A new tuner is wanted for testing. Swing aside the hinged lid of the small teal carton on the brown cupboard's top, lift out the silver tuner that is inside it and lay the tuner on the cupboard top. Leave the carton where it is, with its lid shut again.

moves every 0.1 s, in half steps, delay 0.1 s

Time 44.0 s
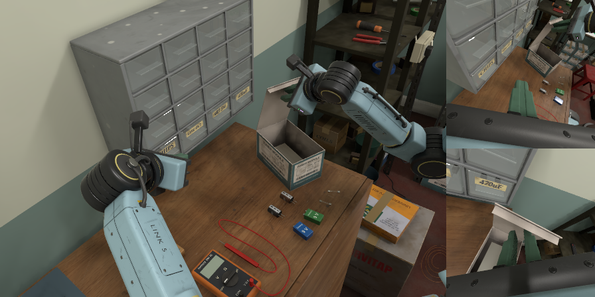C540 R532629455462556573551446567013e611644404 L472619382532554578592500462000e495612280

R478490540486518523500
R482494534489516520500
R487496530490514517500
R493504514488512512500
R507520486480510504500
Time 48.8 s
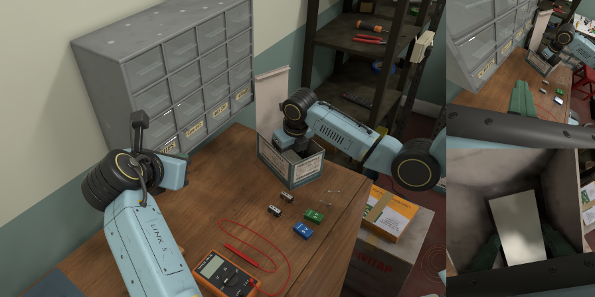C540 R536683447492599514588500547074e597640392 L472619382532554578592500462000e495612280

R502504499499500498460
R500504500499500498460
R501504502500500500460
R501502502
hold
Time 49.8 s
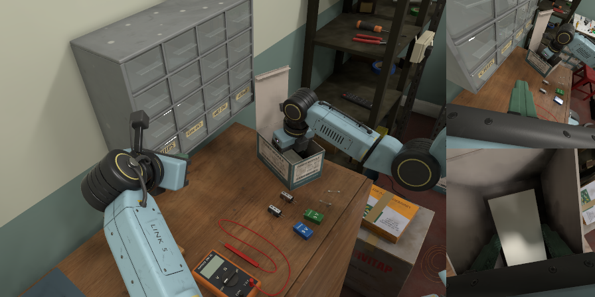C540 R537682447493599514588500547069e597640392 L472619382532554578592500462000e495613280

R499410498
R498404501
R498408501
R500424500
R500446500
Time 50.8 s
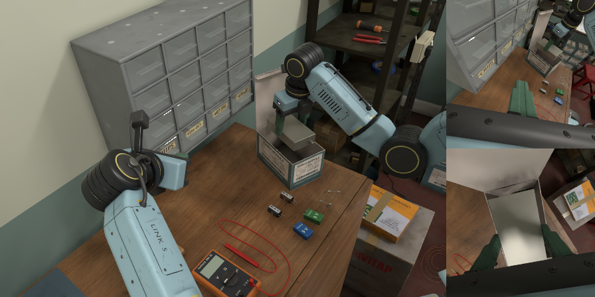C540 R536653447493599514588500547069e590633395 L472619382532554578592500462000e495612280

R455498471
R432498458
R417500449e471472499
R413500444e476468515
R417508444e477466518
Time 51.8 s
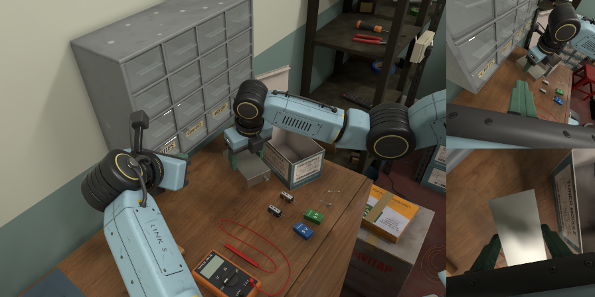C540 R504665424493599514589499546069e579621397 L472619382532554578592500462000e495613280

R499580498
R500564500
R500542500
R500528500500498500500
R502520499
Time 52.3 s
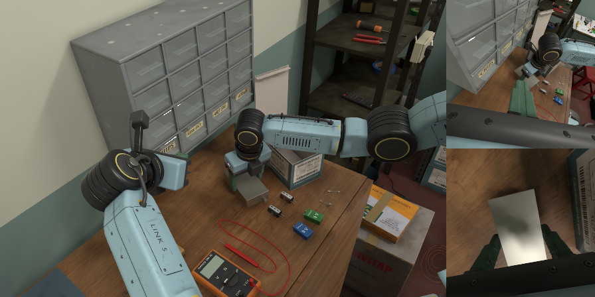C540 R504682424493599514589500546069e579621396 L472619382532554578592500462000e495613280

R500510500
hold
hold
R500502500500500500515
hold
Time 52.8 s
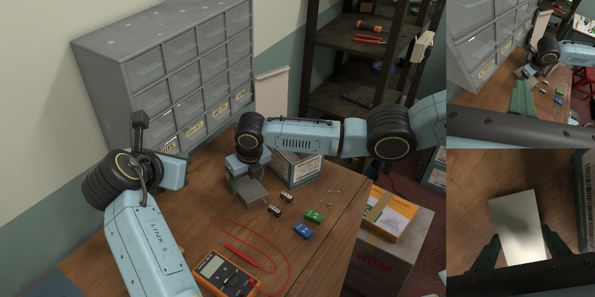C540 R504683424493599513588500547069e579621396 L473619382532554578592500462000e495613280

hold
hold
R500496500
R500474500
R500446504503502501500
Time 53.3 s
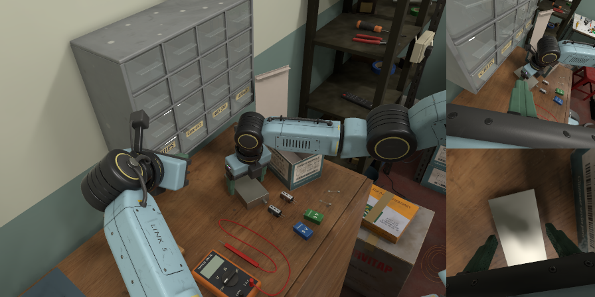C540 R504683424493599513588500547084e579621396 L472619382532554578592500462000e495613280

R499420513506502504500
R499406522511500506500
R497398529516500506500
R497394534517500508500
R497392538517500510500
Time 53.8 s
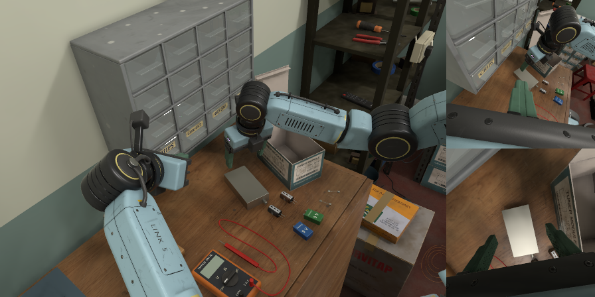C540 R503659429488597523588500547084e581622398 L473619382532554578592500462000e495613280

R500394539519500509500
R507398543519500509500
R519402549517500508500
R536416558516500506500e517492545
R550426566514500507500
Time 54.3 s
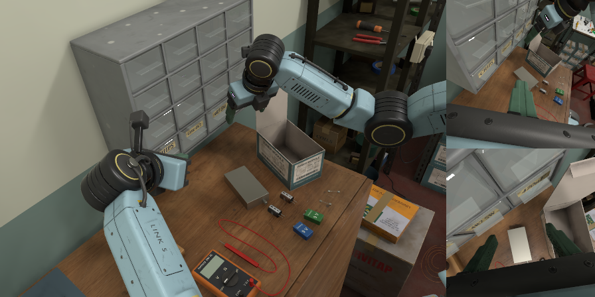C540 R506631441479590538588500547084e581618405 L472619382532554578592500462000e495613280

R561440570511500506500
R565446570511500506500
R568450571511500506500
R568454571511502504500
R564466573508502503500
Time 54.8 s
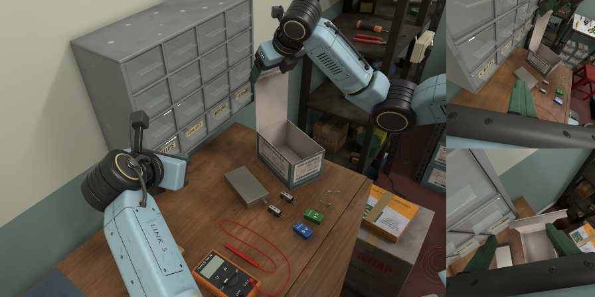C540 R523615460474584548588500547084e590619418 L472619382532554578592500462000e495613280

R554484570506500504500
R535508561505500502500
R520528550
R508540529
R505540507
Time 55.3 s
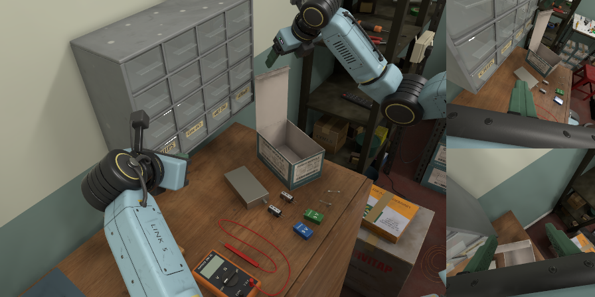C540 R533616476472581552588500547084e599621426 L473619382532554578592500462000e495613280

R514528477503500501500
R525518452
R533516440503500503500
R533518436505500502500e536542478
R534526433508500503500
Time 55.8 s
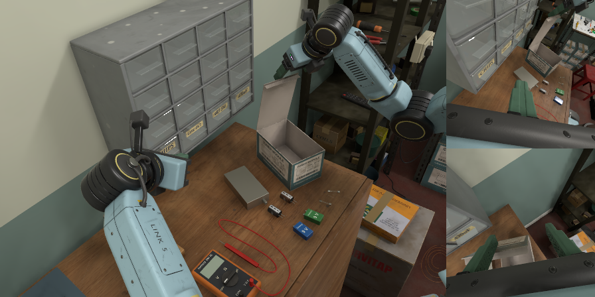C540 R539622466471579554588501547084e605630422 L472619382532554578592500462000e495613280

R535532435509500505500
R534540437509500505500
R531546441511500506500
R529554446514500507500
R527560451514500507500
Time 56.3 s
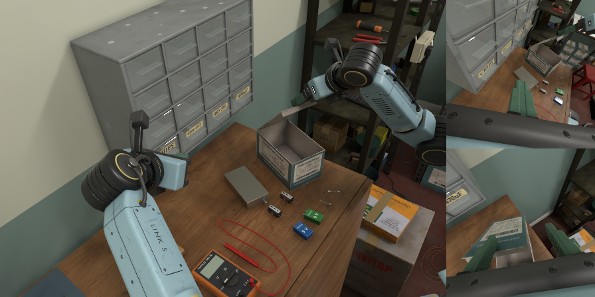C540 R548633449467572561588500547084e619643413 L472619382532554578592500462000e495612280

R523564457514500507500
R519568463514500507500
R514568472514500507500
R510564478511500506500e558512477
R507556486509500505500e542506486
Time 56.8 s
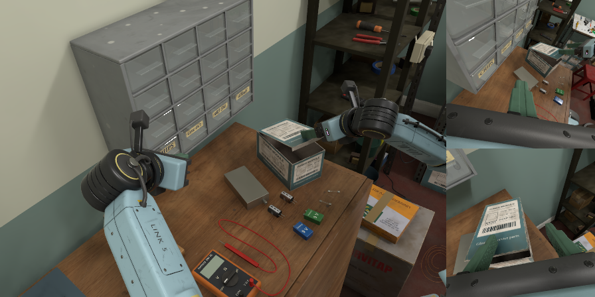C540 R553650439463561570588500547084e638651402 L473619382532554578592500462000e495612280

R503548492506500504500
R502538495
R501528497
R502516499
R500504500
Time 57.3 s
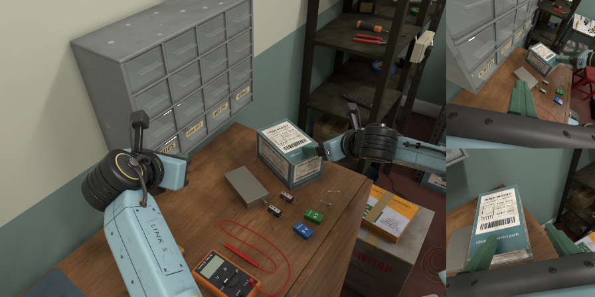C540 R554660438461557572588501547084e646653399 L473619382532554578592500462000e495613280

R500494500
R500480500
R503462497
R505456491
R504470494
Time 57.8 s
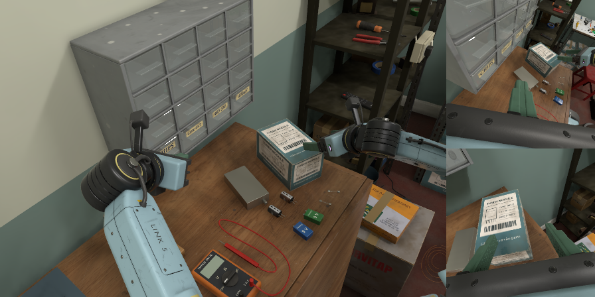C540 R555655437461557572588500547084e645653399 L472619382532554578592500462000e495613280

R501490497
hold
hold
R512480502505500502526 L500500500500500500540
R526460504509500505500e519494514 L500500500500500500540
R535448505511500506500e528492519 L500500500500500500540
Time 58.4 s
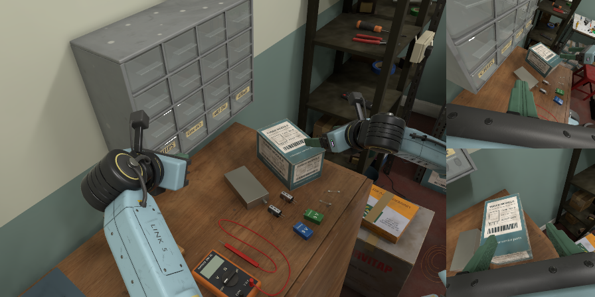C540 R556651436461556573588500547093e644653399 L472619382532554578592500462006e495613280

R537444506514500507500e529492516 L500500500500500500540
R533452505511500506500 L500500500500500500540
R526464504509502505500 L500500500500500500540
R513480501 L500500500500500500540
L500500500500500500532
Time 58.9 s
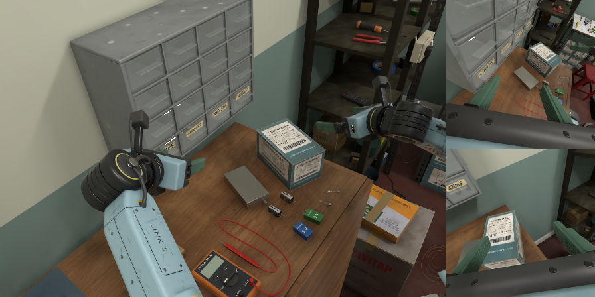C540 R564638437458546578588500547110e651651403 L472619382532554578592500462078e495612280

hold
hold
hold
hold
hold
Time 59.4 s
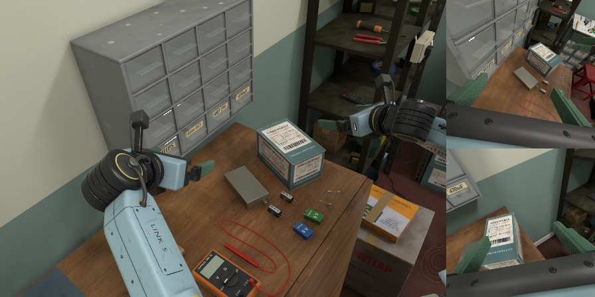C540 R565637437458546579588500547110e651651403 L473619382532554578592500462110e495613280

hold
hold
hold
hold
hold
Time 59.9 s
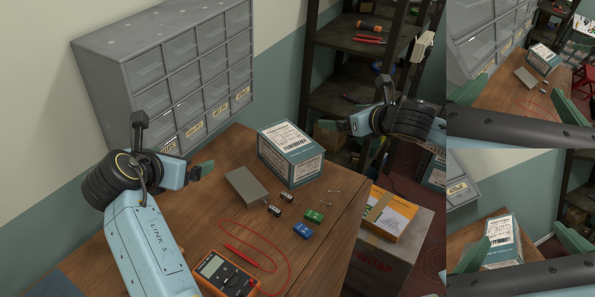C540 R565637437458546579588500547110e651651403 L472619382532554578592500462110e495612280

done
